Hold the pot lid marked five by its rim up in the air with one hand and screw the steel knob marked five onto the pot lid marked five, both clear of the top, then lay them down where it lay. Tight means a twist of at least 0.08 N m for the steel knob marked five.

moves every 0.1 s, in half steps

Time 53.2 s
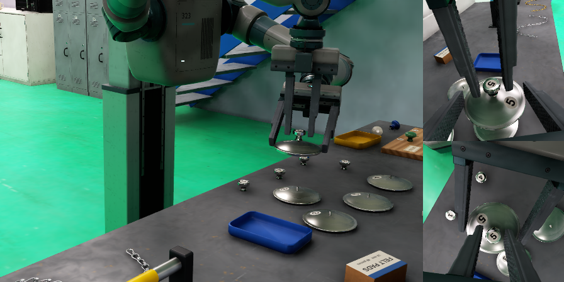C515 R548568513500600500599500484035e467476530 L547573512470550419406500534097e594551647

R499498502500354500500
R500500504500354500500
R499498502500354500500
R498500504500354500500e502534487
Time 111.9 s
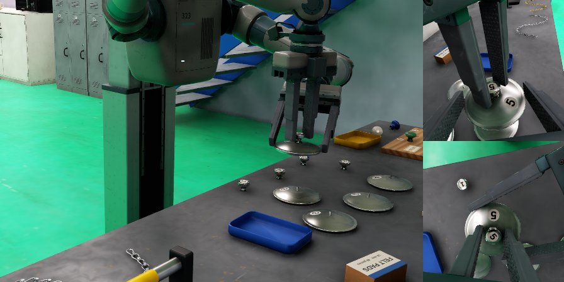C515 R548570513500600501580499560035e465483527 L547573512470550419406500534097e594551647

R498498504500364500500
R500498504498364499500e508512497
R498496504498362499500
R498498504500362500500
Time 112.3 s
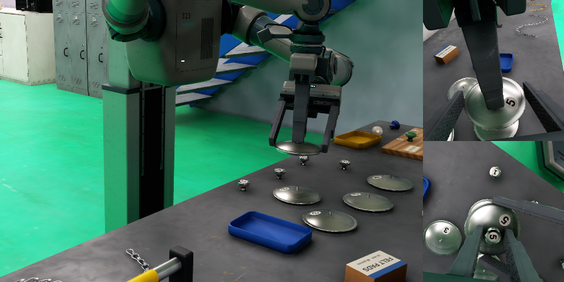C515 R548570514500600500517500599035e465485526 L547573512470550419406500534097e594551647

R498496504500362500500e511502501
R499498502500362500500
R501498503498362499500
R500498504498362499500e506502501
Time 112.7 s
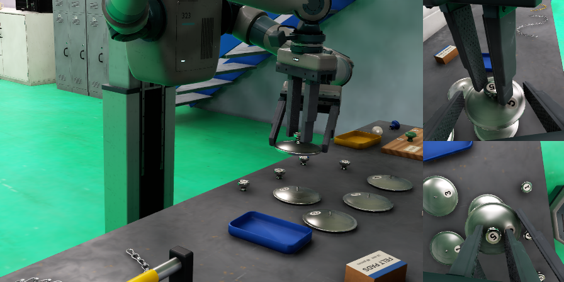C515 R548570514500600500443500582035e465485526 L547573512470550419406500534097e594551647

R498498504500362500500e510498502
R499496502500370500500
R499496502500406500500
R501498503500446500500
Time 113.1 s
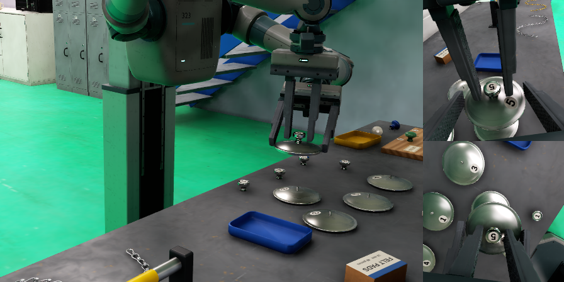C515 R548570513500600500406500534035e465485526 L547573512470550419406500534097e594551647

R498498504
hold
hold
hold
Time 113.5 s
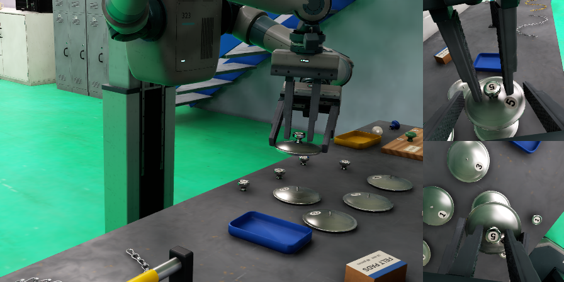C515 R548570514500600500403500525035e465485526 L547573512470550419406500534097e594551647

R499498502498500499485
hold
hold
hold
R498498504500524500493
